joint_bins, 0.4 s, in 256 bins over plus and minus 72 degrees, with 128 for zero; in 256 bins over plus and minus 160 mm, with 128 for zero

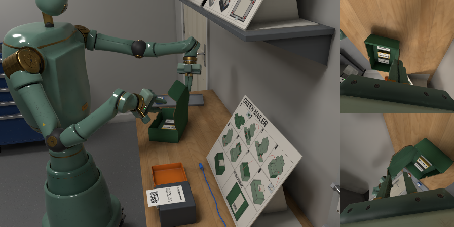R joints 31 20 -12 104 87 -81 -80, 556 -113 197, 51 75 -42, -50 -15 -86, 33. L joints 76 17 -47 44 113 -115 -36, 625 166 163, -3 -42 -91, 100 -6 0, 2. Torso joints 372. Base. Camera 859 -1253 735, -20 88 -44, 98 20 -5

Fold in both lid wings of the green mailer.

160 137 105 112 144 93 195 76 128 128 128 128 128 128 128 0 128 128 128 128
